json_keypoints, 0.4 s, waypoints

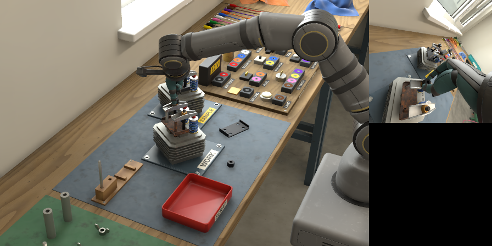R 561 -4 156, -1 0 -100, 31 -95 0, 4, tips 13 27 104, 13 51 105, 5 37 60. Base. Camera 9 1082 887, 36 -75 -55, -90 -44 2
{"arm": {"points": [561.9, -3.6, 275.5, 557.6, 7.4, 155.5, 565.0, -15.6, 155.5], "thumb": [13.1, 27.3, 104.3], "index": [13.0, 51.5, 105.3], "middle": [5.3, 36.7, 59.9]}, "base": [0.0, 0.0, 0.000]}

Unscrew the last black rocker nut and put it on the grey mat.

{"arm": {"points": [561.8, -3.8, 276.2, 551.7, 0.4, 156.3, 570.3, -7.0, 156.1], "thumb": [14.1, 43.8, 98.8], "index": [15.9, 35.1, 99.0], "middle": [5.4, 36.7, 56.4]}, "base": [0.0, -0.1, 0.000]}
